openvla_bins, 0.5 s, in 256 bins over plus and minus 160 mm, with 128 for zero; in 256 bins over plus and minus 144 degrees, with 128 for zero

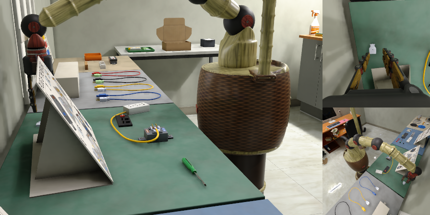R -425 -7 1245, 1 96 28, 97 -8 22, 44. Base. Camera 419, -1 -96 -29

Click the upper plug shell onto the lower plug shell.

118 135 128 128 128 128 85 128 128 128
